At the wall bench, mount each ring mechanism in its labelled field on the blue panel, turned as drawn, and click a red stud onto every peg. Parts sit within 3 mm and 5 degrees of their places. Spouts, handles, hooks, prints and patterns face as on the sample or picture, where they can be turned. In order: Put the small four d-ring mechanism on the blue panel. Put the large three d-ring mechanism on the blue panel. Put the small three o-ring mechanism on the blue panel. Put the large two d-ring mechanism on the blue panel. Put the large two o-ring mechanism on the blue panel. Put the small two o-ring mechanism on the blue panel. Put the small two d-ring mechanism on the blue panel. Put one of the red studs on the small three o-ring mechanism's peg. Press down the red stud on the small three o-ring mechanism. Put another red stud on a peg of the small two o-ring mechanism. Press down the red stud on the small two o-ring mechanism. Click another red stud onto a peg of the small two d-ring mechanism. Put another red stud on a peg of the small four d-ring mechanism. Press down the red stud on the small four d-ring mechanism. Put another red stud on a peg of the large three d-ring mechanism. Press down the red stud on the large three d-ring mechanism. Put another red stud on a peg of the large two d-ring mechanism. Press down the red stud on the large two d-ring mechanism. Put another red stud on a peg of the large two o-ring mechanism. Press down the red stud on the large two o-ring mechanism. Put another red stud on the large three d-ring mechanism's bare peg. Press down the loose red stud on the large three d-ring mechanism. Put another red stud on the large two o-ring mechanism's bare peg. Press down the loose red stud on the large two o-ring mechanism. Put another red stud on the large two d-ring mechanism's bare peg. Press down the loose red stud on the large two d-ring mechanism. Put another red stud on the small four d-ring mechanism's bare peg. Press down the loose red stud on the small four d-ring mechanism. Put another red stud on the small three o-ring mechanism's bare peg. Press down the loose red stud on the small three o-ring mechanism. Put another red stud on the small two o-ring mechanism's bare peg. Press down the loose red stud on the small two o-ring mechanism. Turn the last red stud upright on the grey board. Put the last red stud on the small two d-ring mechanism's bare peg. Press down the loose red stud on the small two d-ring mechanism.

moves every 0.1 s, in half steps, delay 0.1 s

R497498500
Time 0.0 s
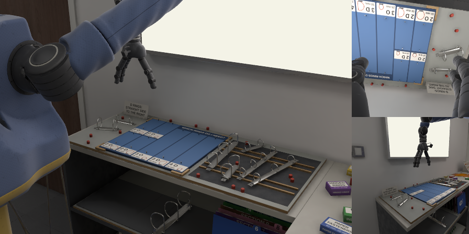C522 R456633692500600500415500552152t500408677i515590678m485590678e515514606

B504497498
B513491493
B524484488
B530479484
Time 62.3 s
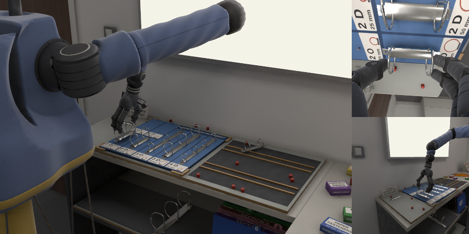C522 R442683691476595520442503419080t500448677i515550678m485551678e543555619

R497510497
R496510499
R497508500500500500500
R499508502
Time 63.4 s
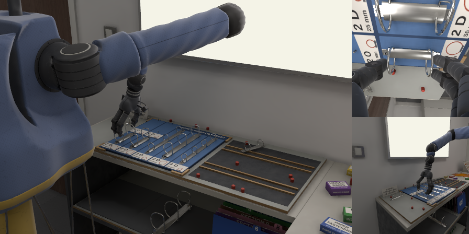C522 R442687691476595520442502419082t500447677i515551678m485551678e543558619

R497498500t500496500i500504500m500505500
Rt500494500i500507500m500506500
hold
Ri500503500
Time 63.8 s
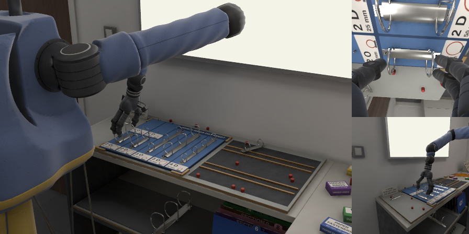C522 R442687691476595520442502419092t500442677i515557678m485557678e543558620

Ri500501500
hold
R498490499
R498478499
R497470500
R497468500
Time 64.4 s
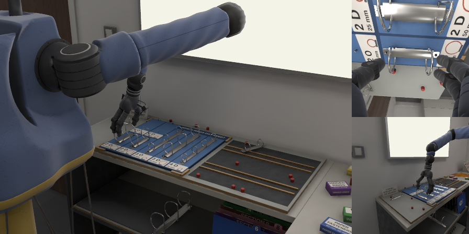C522 R442685691476595520442502419095t500440677i515558678m485558678e543557619

R497478500
hold
hold
R517488495e511490480
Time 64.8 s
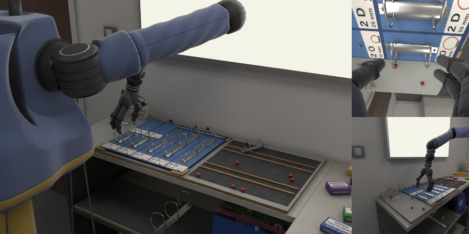C522 R442681691476595520442502419095t500440677i515558678m485558678e543554618

R538476492499502502500e523484459
R565478486499506502500e535488438
R586486482497510500500e542496426
R599492482497510500500e542500419
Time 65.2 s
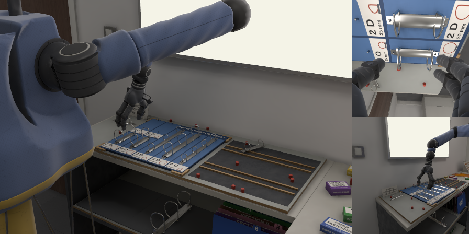C522 R451678690476595520440502420095t500440677i515558678m485558678e548551610

R605496482497510500500e542504416
R606498480497512500500e539508416
R605498482497512500500e534506420
R605498482497510500500e527506425
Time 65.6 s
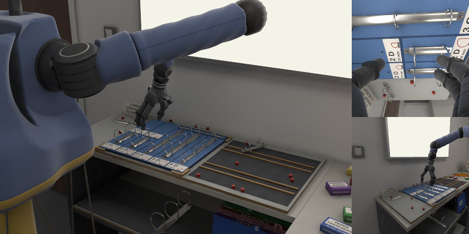C522 R474677686477595520434499425095t500440677i515558678m485558678e557551592

R606498480497510500500e525504425
R604498479497512500500e522504428
R605496482497512500500e517508437
R605496482497510500500e515506440
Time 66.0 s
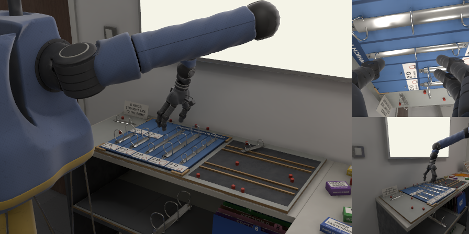C522 R498677681477595520428497431095t500440677i515558678m485558678e563551575

R605498482497510500500e514506442
R606498480497512500500e510508449
R604498479497512500500e508508455
R606496480497510500500e507506459
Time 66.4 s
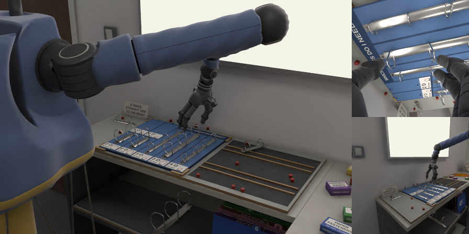C522 R521677677477595520423494437095t500440677i515558678m485558678e565552562

R605496482497510500500e505506468
R605496482497512500500e504506473
R603496480497512500500e507524472
R603496480498510499500e509536473
